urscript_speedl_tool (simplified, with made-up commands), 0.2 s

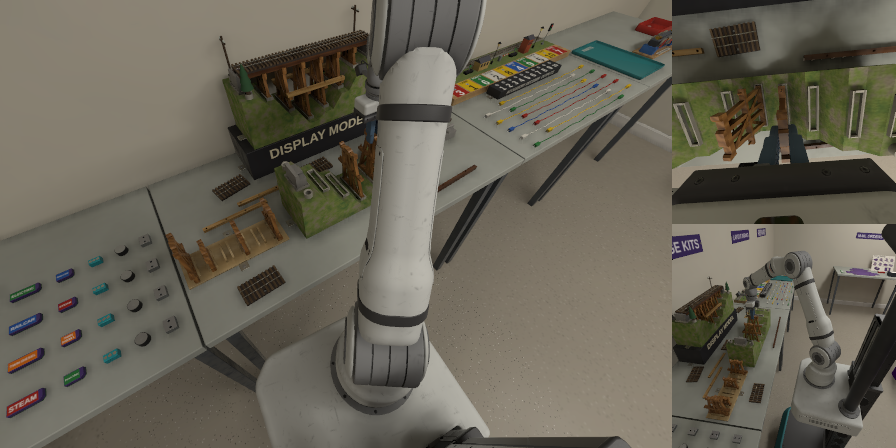R 102 489 661, -1 100 0, 84 0 54, 11. Base. Head -27 53. Camera 676, 0 80 60, 100 0 0

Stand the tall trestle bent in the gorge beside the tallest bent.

speedl(in_tool([0.001, 0.000, 0.026, 0.00, 0.00, 0.00]), a=5)
rq_move(239)
set_base([0.000, 0.000, 0.00])
set_head([0.00, 0.00])
